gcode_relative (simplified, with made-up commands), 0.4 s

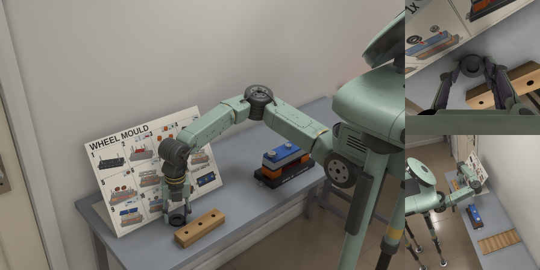R 555 379 19, 0 0 -100, -49 -87 0, 51. Base. Camera -223 896 865, 67 -54 -50, -62 -78 0

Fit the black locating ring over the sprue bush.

G91 G1 X-0.4 Y-1.9 Z10.0 A0.0 B0.0 C-1.0 S42.2
